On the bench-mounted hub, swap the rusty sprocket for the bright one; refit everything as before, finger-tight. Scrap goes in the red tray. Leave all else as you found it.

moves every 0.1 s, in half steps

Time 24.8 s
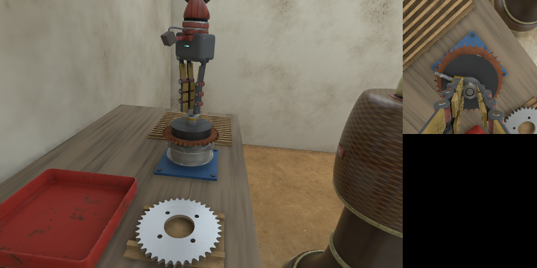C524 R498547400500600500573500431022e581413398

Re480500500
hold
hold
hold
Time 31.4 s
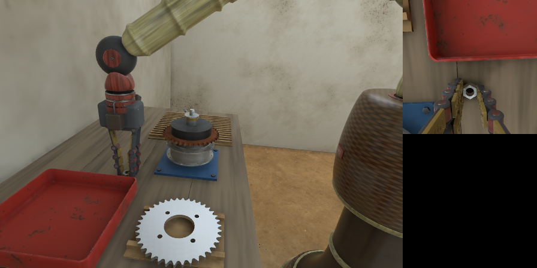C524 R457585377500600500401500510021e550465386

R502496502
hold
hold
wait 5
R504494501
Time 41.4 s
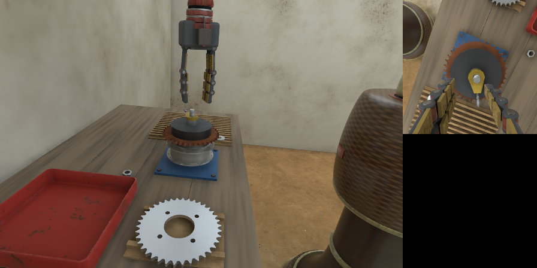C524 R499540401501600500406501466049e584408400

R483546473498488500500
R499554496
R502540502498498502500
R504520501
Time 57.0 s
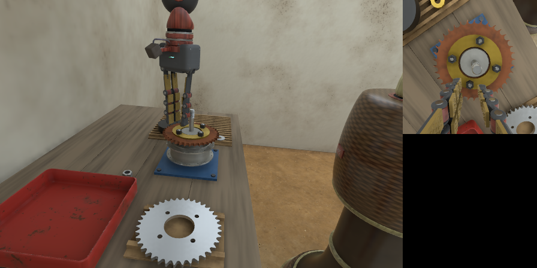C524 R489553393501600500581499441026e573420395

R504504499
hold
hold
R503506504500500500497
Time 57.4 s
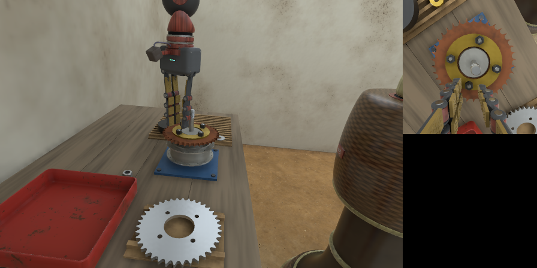C524 R489554393500600500581500441026e573421395

R503516506500500502495
R505520503
R502518502
R502512502
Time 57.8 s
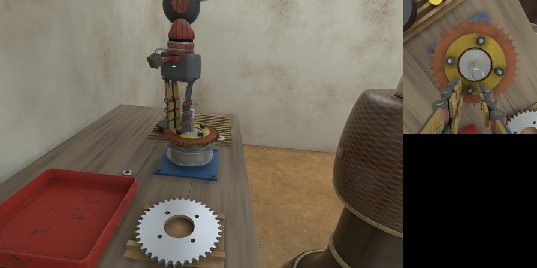C524 R489558393500600500581500441024e572423395

R502506502
R502500502500500500500
R504496501500500500487
R504496501
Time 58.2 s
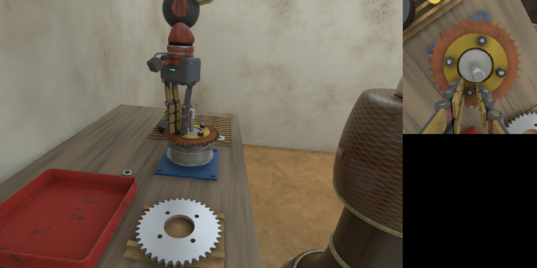C524 R489560393500600500581500441018e571424395

hold
hold
hold
hold
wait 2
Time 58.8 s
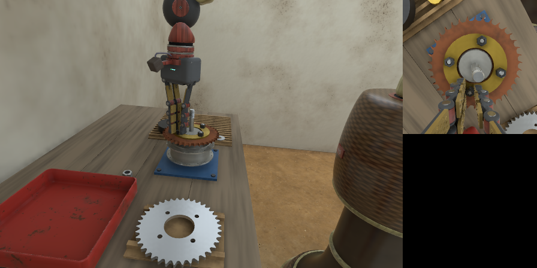C524 R489560393500600500581500441013e571423395

R502496500500452500500
R502494500500404500500
R502494500500376500500
R502494500498374500500
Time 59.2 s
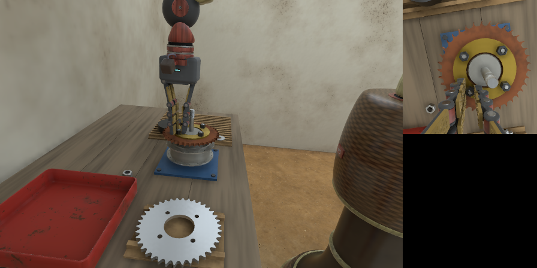C524 R489560393500600501599500490013e571423395

R504494499498374500500
R504494501498376500500
R504494501500376500500
R504494501500374500500
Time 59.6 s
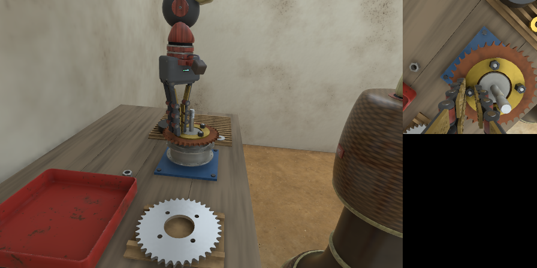C524 R489560393500600500572500570013e571423395

R504494501498374500500
R504494501498374500500
R504494501500376500500
R504494501500376500500
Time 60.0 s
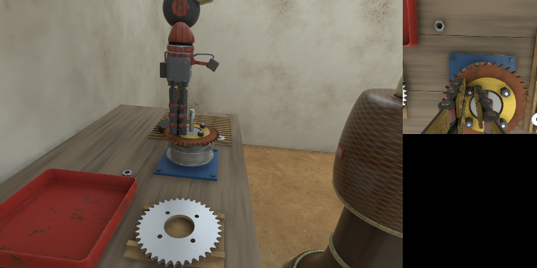C524 R489560393499600500493500600013e572423395

R504494501500374500500
R504494501500374500500
R505494503500374500500
R505494503500384500510
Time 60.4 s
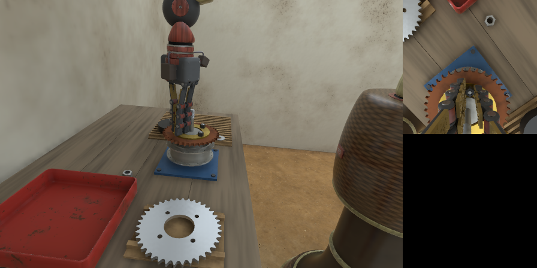C524 R489560393499600500419500558013e572423395

R505494503500424500509
R505494503500468500500
hold
hold
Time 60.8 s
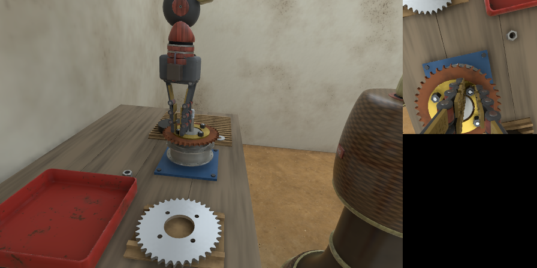C524 R490559393500600500404500527019e572423395

hold
R500498500502508500500
R502498500502546500500
R502496502500590500500
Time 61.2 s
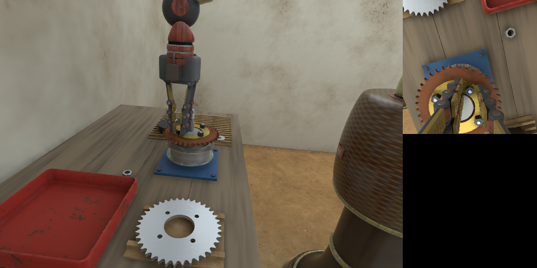C524 R489560393500600501408500538022e571424395

R504496501500616500500
R503496504500620500500
R502496502500620500500
R502496502500620500500
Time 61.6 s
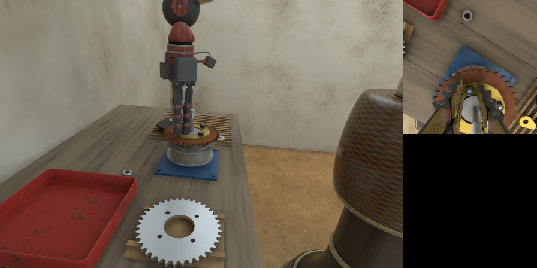C524 R489559393500600500465500594022e571424395

R502496502500620500500
R504496501500620500500
R502496502500620500500
R504496499500620500500
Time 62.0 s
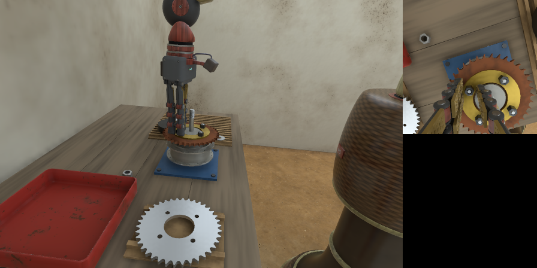C524 R489559393500600500546500589022e572423395

R502496500500620500500
R502496502500620500500
R502496502500620500500
R504496501500620500500
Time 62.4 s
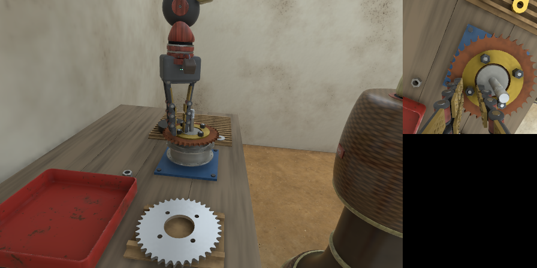C524 R489559393500600500597500525022e571423395

R504496501500620500500
R502496502500620500500
R502496502500620500500
R502496502500620500500
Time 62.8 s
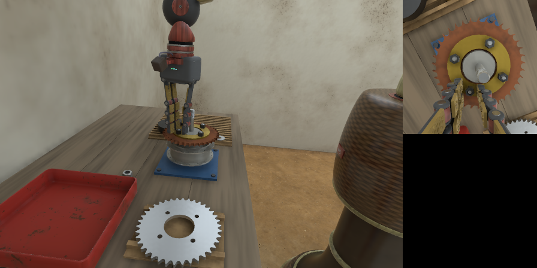C524 R489559393500600500584500445022e572423395

R502496502502620500500
R502496502502612500486
R502496500500574500500
hold
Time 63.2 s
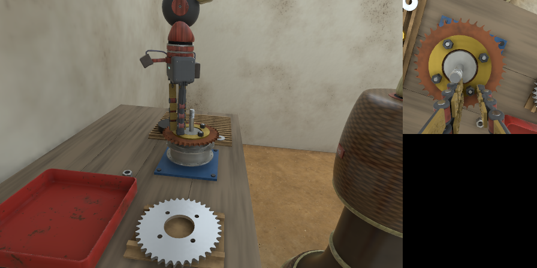C524 R489559393500600500526500403022e571424395

hold
R504496501500500500500
hold
R504496501500492500500
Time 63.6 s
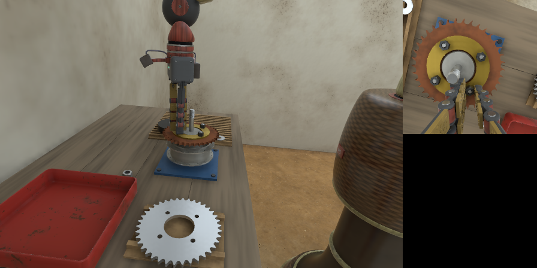C524 R489559393500600500524500403013e571423395

R504496501500454500500
R504496501500410500500
R502496502500386500500
R502496502500380500500
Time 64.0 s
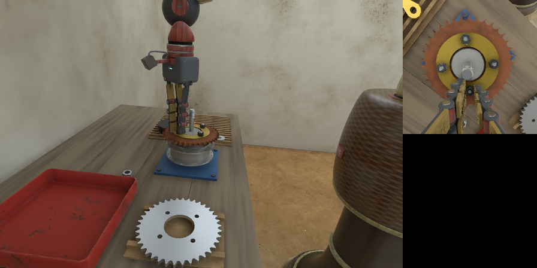C524 R489559393500600500568500427013e572423395

R502496502498380500500
R502496502498380500500
R502496502498380500500
R502496502500380500500
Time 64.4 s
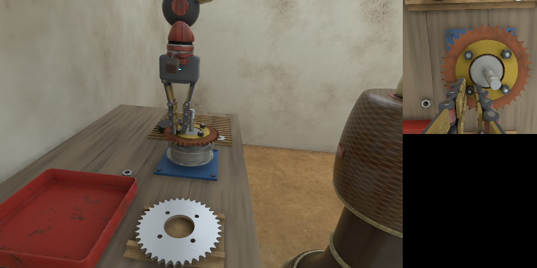C524 R489559393500600500600500502013e571424395

R502496502500380500500
R502496502500380500500
R502496502498380500500
R502496502498380500500
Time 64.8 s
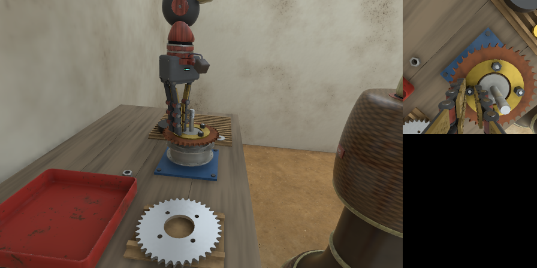C524 R489559393500600500566500575013e571424395

R502496502498380500500
R504496501500380502500
R504496501500380502500
R504496501500380500500
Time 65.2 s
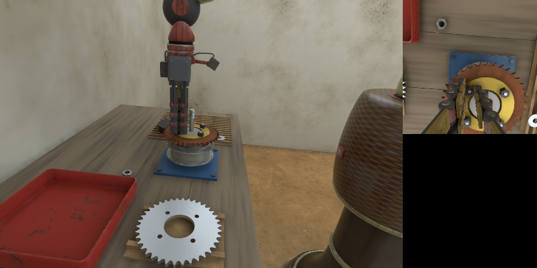C524 R489559393499600500488500599013e572423395

R504496501500380498500
R504496501500378500500
R504496501498378500500
R504496501498388500510
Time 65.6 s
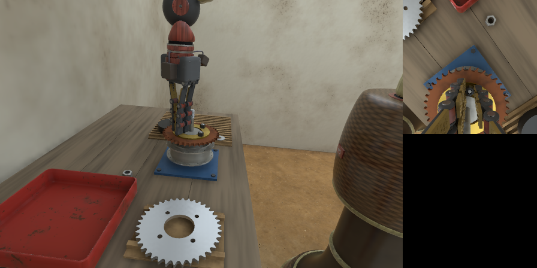C524 R489559393499600500418499557013e572423395

R504496501500428500509
R504496501500470500500
R504496501500494500500
Re482506501
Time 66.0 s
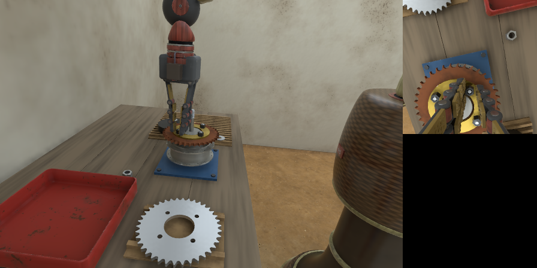C524 R489559393499600500404499527022e572423395

hold
hold
hold
hold
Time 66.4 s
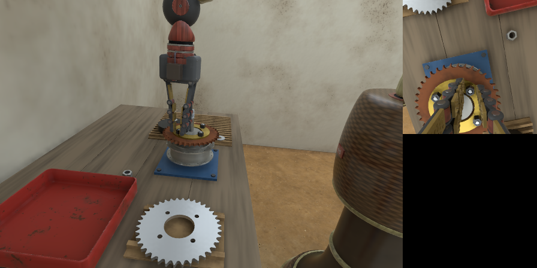C524 R489559393500600500404500528022e571423395

R502496502500546500500
R502496502500594500500
R502496502500618500500
R502496502500620500500
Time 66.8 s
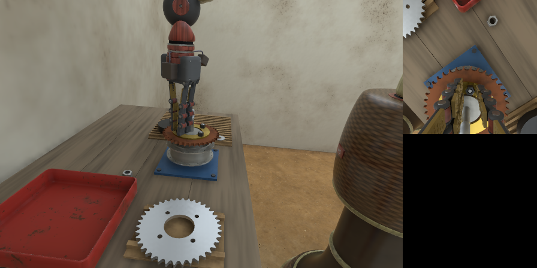C524 R489559393500600500430500571022e572423395

R502496502500620500500
R502496502500620500500
R502496500500620500500
R502496500500620498500
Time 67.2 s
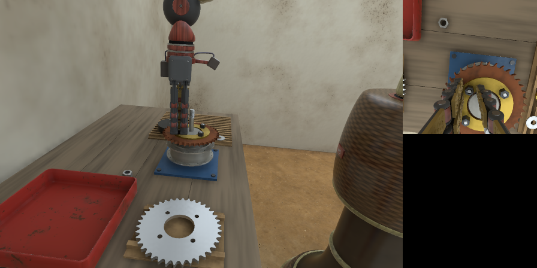C524 R489559393499600500506500600022e571423395

R502498502500620498500
R502498502500620500500
R504496501500620500500
R504494501500620500500
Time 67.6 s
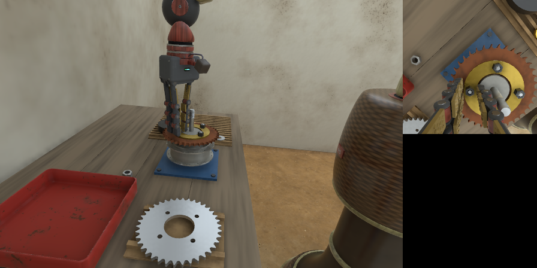C524 R489559393500600500578500563022e571423395

R504496501500620500500
R502496502502620500500
R502496502502620500500
R502496502500620500500
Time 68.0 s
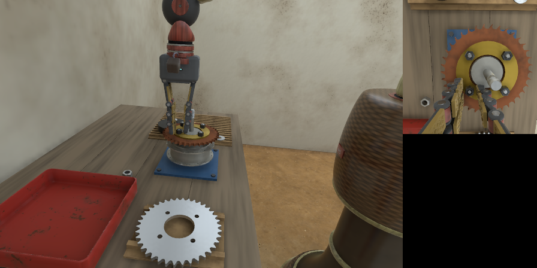C524 R489559393500600500599500484022e571423395

R502496502500620500500
R502496502500620500500
R502496500500620500500
R504498499500612500487
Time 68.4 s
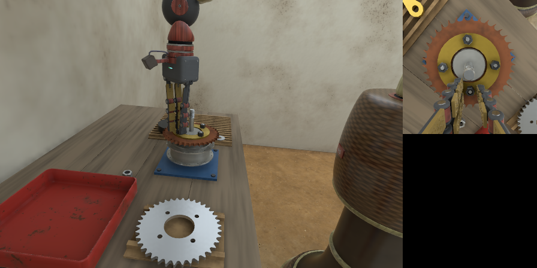C524 R489559393500600500554500416022e571423395

R502496502500574500500
hold
R502496502500506502500
hold
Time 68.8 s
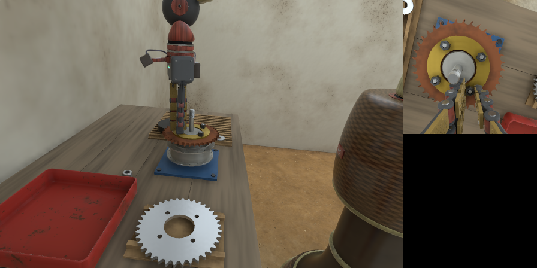C524 R489559393500600500524500403014e571423395

hold
R502496502500492500500
R502496502500452500500
R502496502500410500500
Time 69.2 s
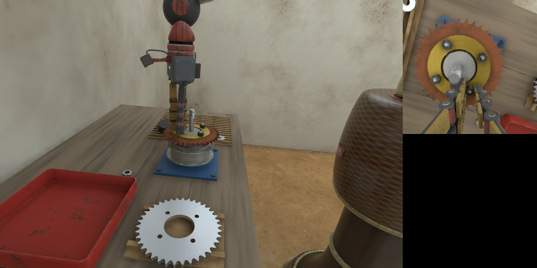C524 R489559393500600500535500406013e571423395

R502496502500386500500
R502496502500382500500
R502496502500380500500
R502496502500380500500
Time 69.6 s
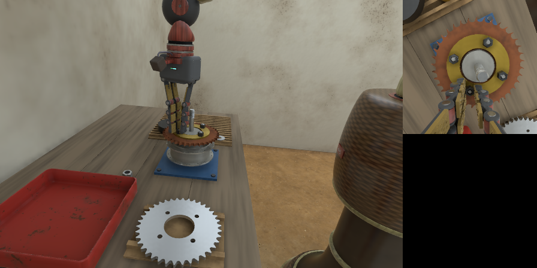C524 R489559393500600500592500461013e571423395

R502496502498380500500
R504496501498380500500
R504496501498380500500
R504496501500380502500
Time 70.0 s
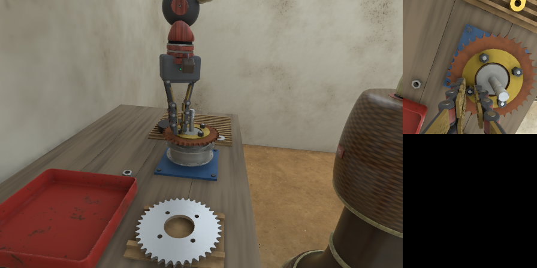C524 R489559393500600500591500542013e571423395

R504496501500380500500
R504496501500378500500
R504496501500378500500
R504496501500380500500
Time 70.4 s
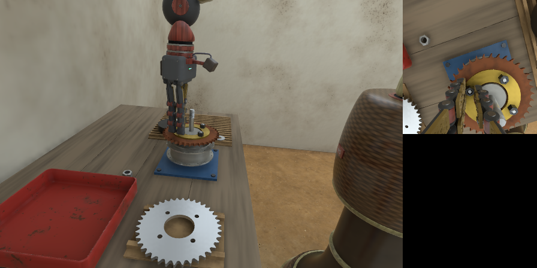C524 R489559393499600500529500596013e572423395

R504496501500380500500
R504496501500380500500
R504496501500380500500
R504496501500380500500
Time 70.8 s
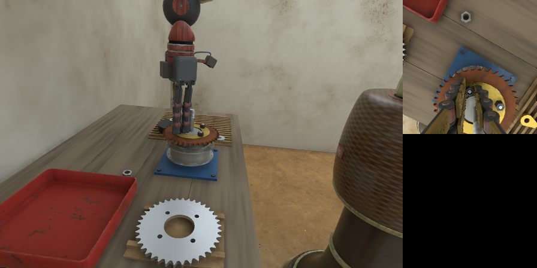C524 R489559393499600500448499586013e572423395

R504496501500380500500
R504496501500388500510
R504496501500426500509
hold
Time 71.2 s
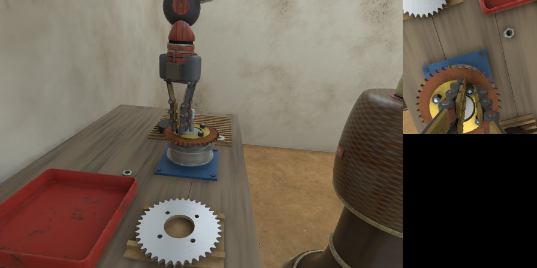C524 R489559393499600500405499530013e572423395

hold
hold
hold
R500496502500508500500
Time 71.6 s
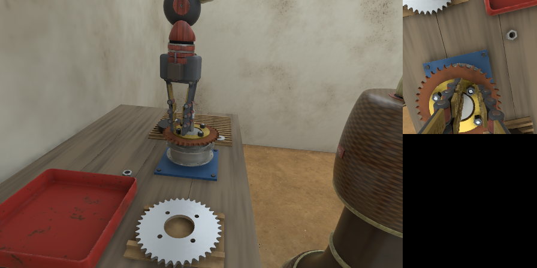C524 R490559393499600500404499528022e572423395

R500496502500546500500
R502496502500590500500
R502496502500614500500
R502496502500620500500
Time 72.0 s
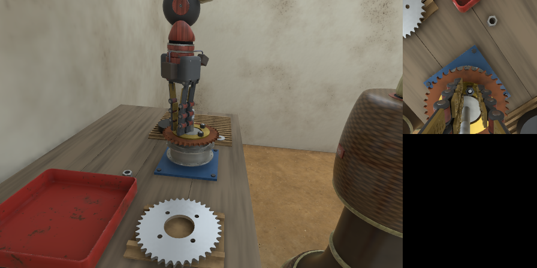C524 R489559393500600500430499571022e572423395

R502496502500620500500
R502496502500620500500
R504496501500620500500
R504496501500620500500
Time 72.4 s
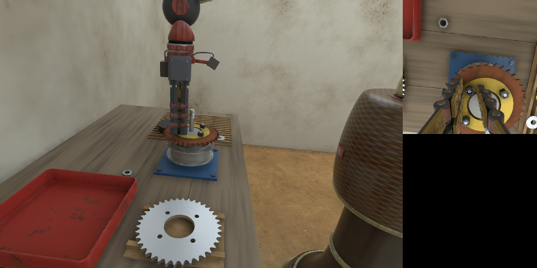C524 R489559393500600500506500600022e572423395

R504496501500620500500
R502496502500620500500
R502496502500620500500
R502496502500620500500
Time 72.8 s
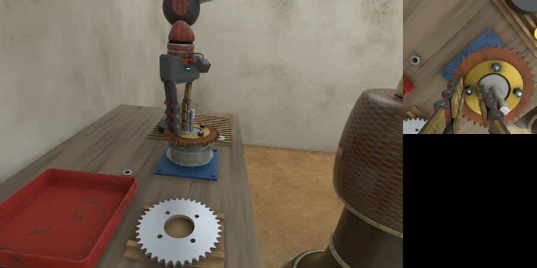C524 R489559393500600500578500563022e572423395

R502496500500620500500
R502496500500620500500
R502496502500620500500
R502496502500620500500
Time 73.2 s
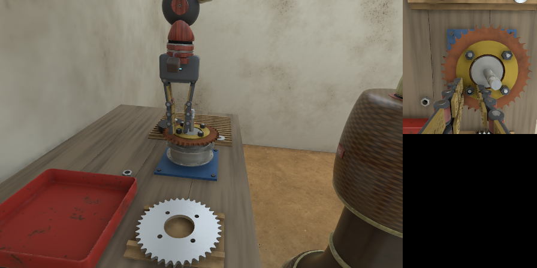C524 R489559393500600500599500484022e572423395

R502496502500620500500
R504496501500620500500
R504496501502620500500
R502496502502612500486
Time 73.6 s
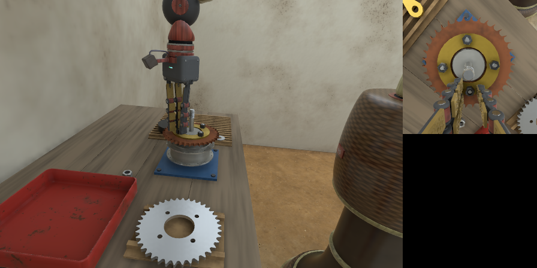C524 R490559393500600500554500416022e572423395

R502496500500574500500
hold
hold
R502496502500500502500
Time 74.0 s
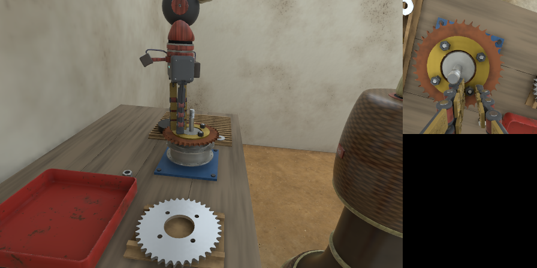C524 R489559393500600500524500403014e572423395

hold
Re484506501
hold
hold
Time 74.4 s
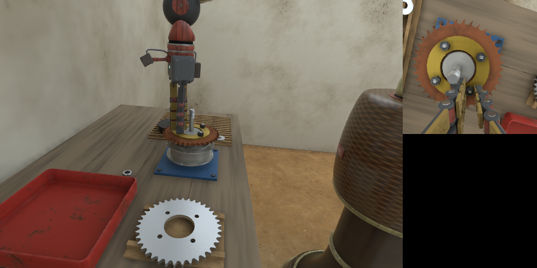C524 R489559393500600500524500403013e571423395

hold
R502496502500454500500
R502496502500406500500
R502496502500382500500
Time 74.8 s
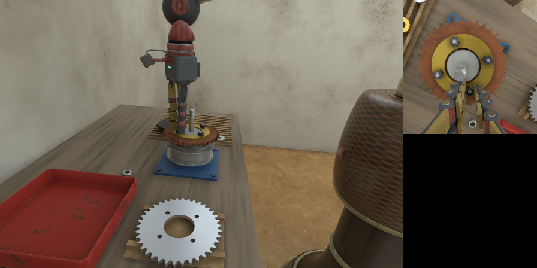C524 R489559393500600500552500415013e571423395

R502496502500380500500
R502496502498380500500
R502496502498380500500
R502496502498380500500
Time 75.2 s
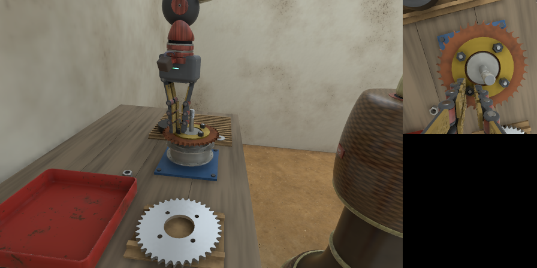C524 R489559393500600500598500481013e571423395

R504496501500380502500
R504496501498380502500
R504496501498380500500
R504496501500380498500
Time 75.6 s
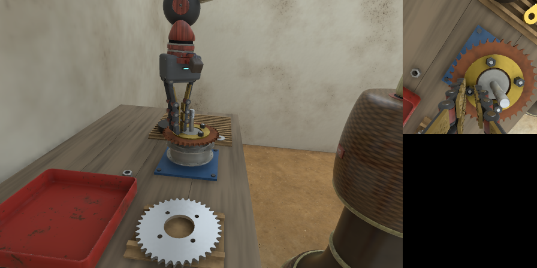C524 R489559393499600500580501560013e572423395

R504496501500380500500
R504496501500380500500
R504496501500380500500
R504496501500380500500
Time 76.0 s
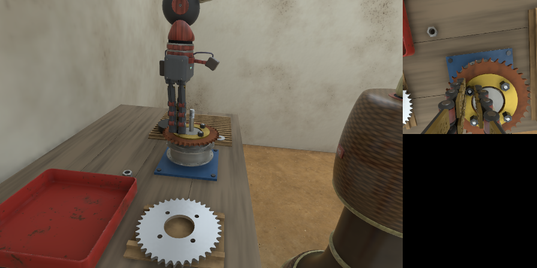C524 R489559393500600500509500600013e572423395

R504496501500380500500
R504496501500380500500
R504496501500380500500
R505496503500380500500
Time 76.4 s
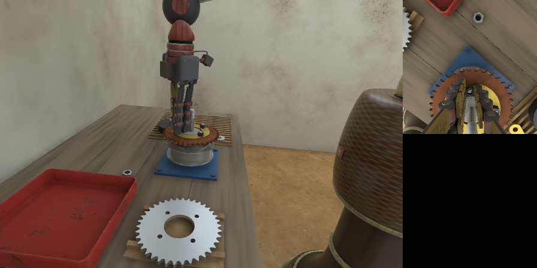C524 R489559393499600500432499573013e572423395

R505496503500386500510
R505496503500426500509
R505496503500470500500
hold
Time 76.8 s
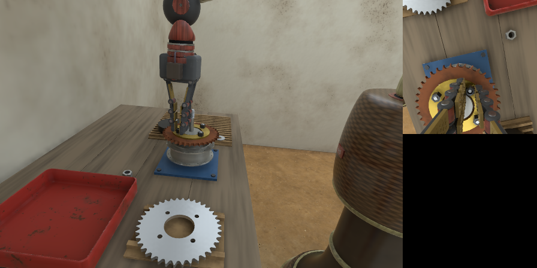C524 R490559393499600500404499528017e572423395

R502496502500500500500
R500496500
R502496500500508500500
R502496500500546500500
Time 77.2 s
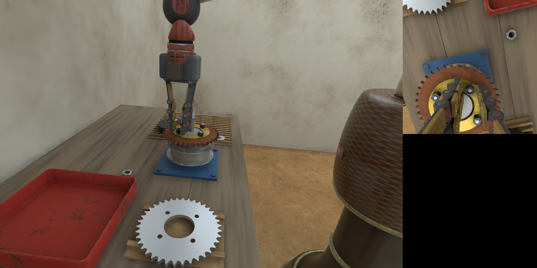C524 R489559393500600500404500529022e572423395

R502496502500586500500
R502496502500610500500
R502496502500616500500
R502496502500618500500
